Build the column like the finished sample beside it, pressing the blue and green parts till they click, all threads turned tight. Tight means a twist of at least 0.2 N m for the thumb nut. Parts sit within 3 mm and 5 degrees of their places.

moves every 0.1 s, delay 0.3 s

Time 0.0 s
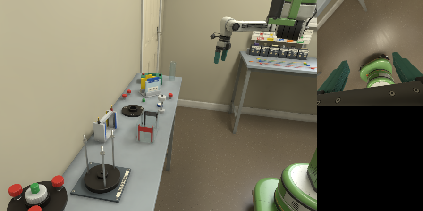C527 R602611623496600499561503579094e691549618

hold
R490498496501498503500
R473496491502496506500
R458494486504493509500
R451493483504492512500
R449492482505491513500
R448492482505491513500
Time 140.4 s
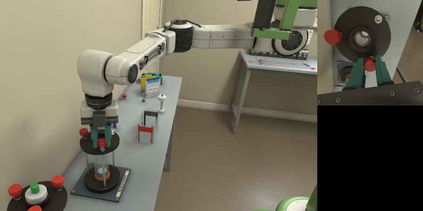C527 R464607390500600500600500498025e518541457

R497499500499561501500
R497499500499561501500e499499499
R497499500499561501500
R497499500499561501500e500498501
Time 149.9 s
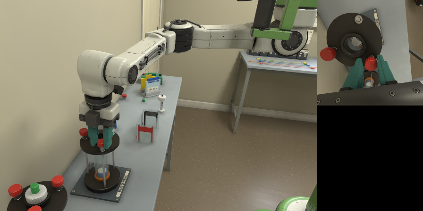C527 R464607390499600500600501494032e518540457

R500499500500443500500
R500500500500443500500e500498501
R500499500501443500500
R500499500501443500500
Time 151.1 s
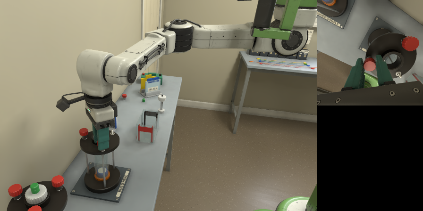C527 R464607390500600500442500581025e518541457

hold
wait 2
R500500501501512500500e501495500
R500500501501526500500
R500500501500540500500
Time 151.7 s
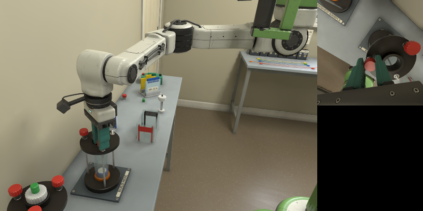C527 R464607390500600500439500579025e518542457

R500500501500551500500e501500502
R501500501500556500500
R501500501500558500500e499499499
R501500501500557500500
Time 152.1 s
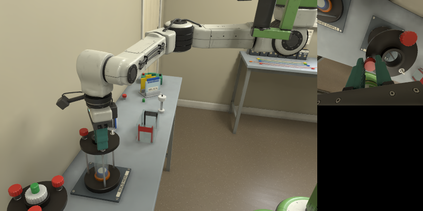C527 R464607390500600500468500595025e518541457

R500500500500557500500
R500500500500557500500e501498500
R500500500499557501500
R500500500499557501500
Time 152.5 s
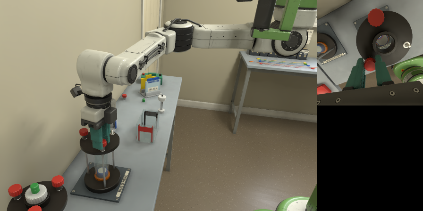C527 R464607390500600500556500583025e518541457

R500500500499558501500e499500500
R499500499499558501500
R499500499499557501500e499499499
R499500499499557501500
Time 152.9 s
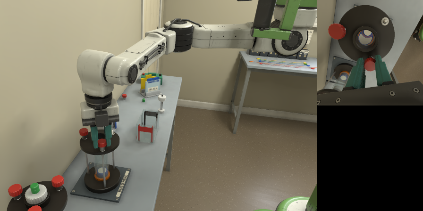C527 R464607390500600500599500514025e518541457

R498500499499557501500e499499499
R498499500499557501500
R498499500499557501500
R498499500500557501500e501499501
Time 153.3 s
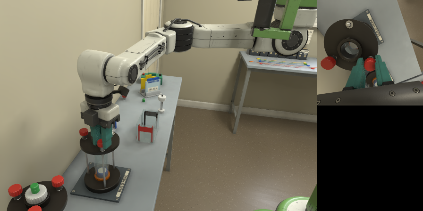C527 R464607390500600500577500436025e518541457

R498499500500558501500
R497499500500558501500e501498500
R497499501500557501500
R497499501500557502500e500499501
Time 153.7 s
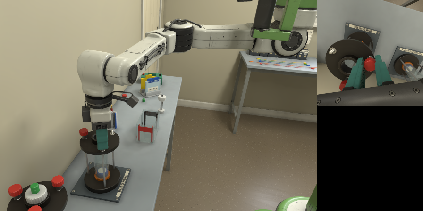C527 R465607390500600500506500400025e518541457

R498499501500558502500
R498499501500558501500e501498502
R498499502500555501510
R498499502500546501507
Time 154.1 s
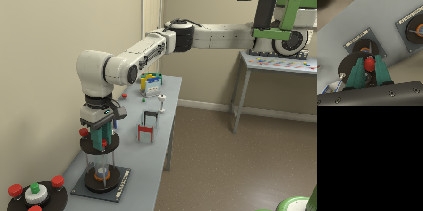C527 R464607390500600500430500428025e518541457

R499499502500532501500e500498502
R499499502500507501500
R499499501500483501500
R500500500500462500500
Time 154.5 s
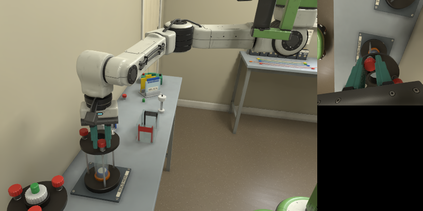C527 R464607389500600500401500486025e518541456

R500500500500449500500e499499499
R500499500500444500500
R501499500501443500500
R501500500501443500500e501499501
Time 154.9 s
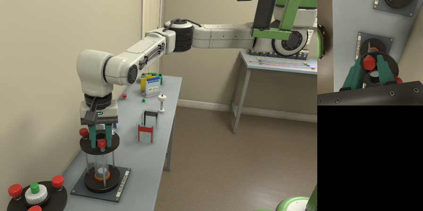C527 R464607390500600500408500462032e518541457

R500500500500443500500
R500499500500443500500
R500500500501443500500e500501499
R500499500501442500500
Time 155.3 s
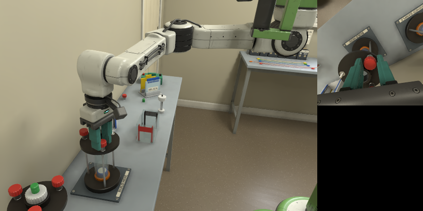C527 R464607390499600500466500406032e518541457

R500499500501442500500e500496499
R500500500501443500500
R500499500500443500500
R501500500500443499500e500502500
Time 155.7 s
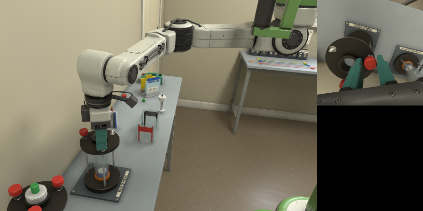C527 R464607390499600500546501411032e518541457

R500500500501443500500
R500499500501443500500e500498499
R501500500501443500500
R500499500500443500500e500498501
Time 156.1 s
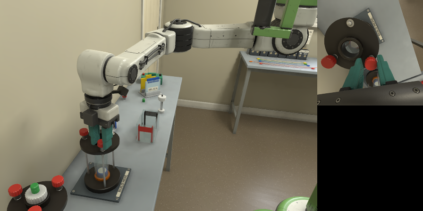C527 R464607390500600500597500474032e518541457

R500499500500443500500
R500499500501443500500
R501500500501443500500e500499500
R500500500500443500500
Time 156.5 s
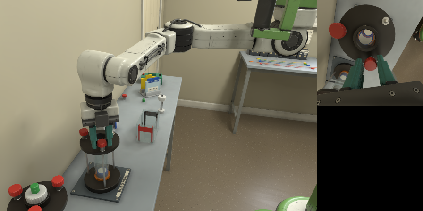C527 R464607390499600500584501554032e518541457

R500500501500443500500
R500500500501443500500e501499501
R501499499501444500490
R500499500501454500500
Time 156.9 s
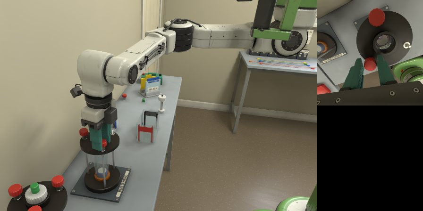C527 R464607390499600500528500596032e518541457

R500500500500467500500
R500500500500482500500
Re500498500
hold
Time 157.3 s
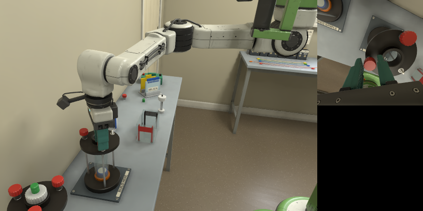C527 R464607390499600501449499586032e518541457

hold
R500499501500500500496
hold
hold
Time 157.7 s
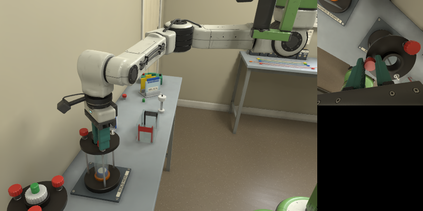C527 R464607390499600500440499580025e518541457

R500500501500512500500
R500500501500526500500
R500500501500540500500e501498501
R500500501500551500500
R500500501499557500500e500499501
R500500501499558500500
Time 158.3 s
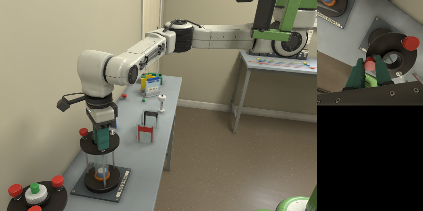C527 R464607390499600500460499592025e518541457

R500500501499557500500e499500500
R500499500500557500500
R500499500500557500500e501499500
R500499500499558501500
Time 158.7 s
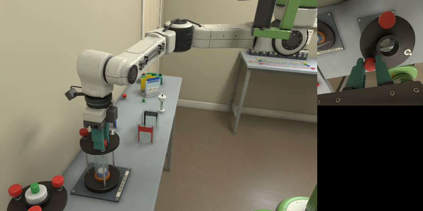C527 R464607390500600500538500592025e518541457

R500499500499558501500e500499502
R500499500499557500500
R499499500499557500500e499498499
R499499500500557501500
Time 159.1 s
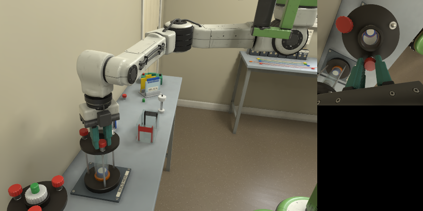C527 R464607390500600500594500534025e518541457

R499499500500557501500e500498500
R499499500500557501500
R499499500499558501500e499497500
R498499500499558501500
